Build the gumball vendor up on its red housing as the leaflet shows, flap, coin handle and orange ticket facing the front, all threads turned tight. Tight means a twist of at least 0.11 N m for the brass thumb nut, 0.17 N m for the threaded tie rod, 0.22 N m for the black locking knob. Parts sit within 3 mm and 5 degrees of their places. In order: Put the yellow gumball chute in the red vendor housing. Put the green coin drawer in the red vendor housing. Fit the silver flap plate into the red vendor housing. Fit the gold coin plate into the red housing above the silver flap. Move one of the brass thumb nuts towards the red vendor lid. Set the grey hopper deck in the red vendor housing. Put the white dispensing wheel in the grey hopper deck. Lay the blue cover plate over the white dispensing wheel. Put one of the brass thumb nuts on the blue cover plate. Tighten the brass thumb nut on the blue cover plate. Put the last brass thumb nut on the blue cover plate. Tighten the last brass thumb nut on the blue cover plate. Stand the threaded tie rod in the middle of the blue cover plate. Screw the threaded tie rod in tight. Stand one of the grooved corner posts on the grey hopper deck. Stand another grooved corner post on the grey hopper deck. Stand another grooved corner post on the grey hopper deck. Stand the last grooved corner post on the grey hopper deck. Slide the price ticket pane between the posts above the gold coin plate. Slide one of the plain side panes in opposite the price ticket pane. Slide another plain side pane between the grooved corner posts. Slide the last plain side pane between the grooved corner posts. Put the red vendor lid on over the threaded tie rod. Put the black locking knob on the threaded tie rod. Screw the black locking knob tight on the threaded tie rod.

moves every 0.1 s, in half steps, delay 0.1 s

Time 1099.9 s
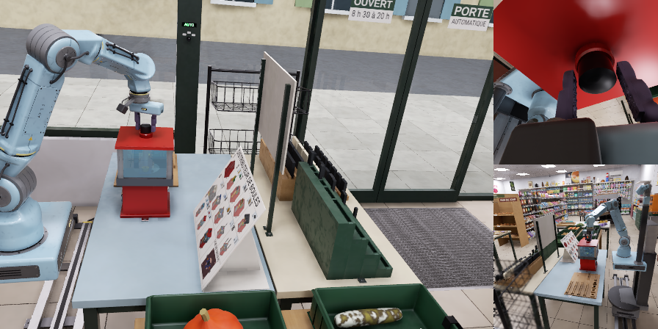C525 R423640590500600500600500503043e387564520

R508500482500398500500e522506473
R510500484500396500500e526510475
R512500487500396500500
R516500488500398500500
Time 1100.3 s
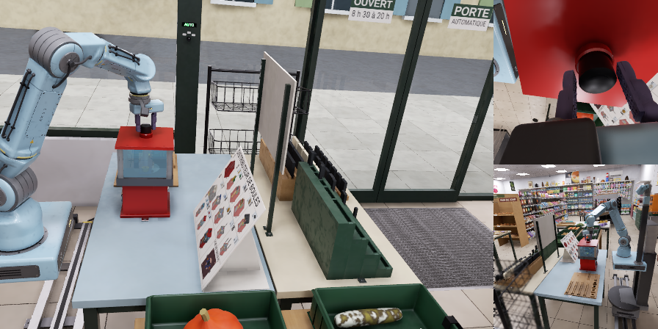C525 R425640586501600500569500573043e392566514

R515500493500416500500
R510500496500440500500
R505500503500468500500
R502500506500490500460
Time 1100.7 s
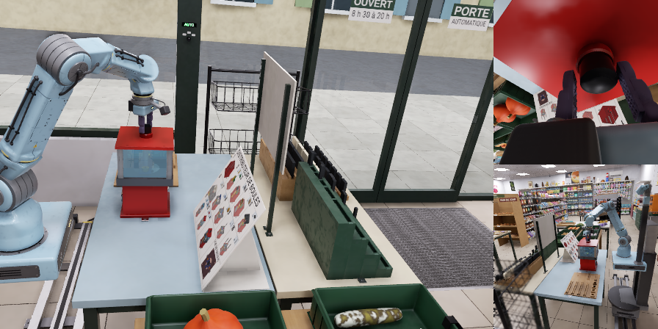C525 R427640585501600500522500597043e397569512

R501500504500498500460
R500500500500502500460
hold
hold
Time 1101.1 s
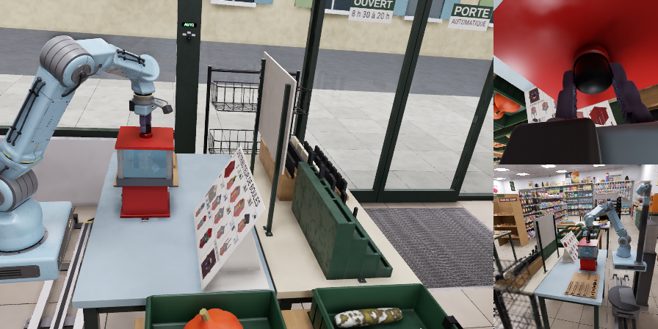C525 R428640586501600500518500598035e398569512

hold
R497502497500524500500
R493502498498552501500
R489502502498580501500
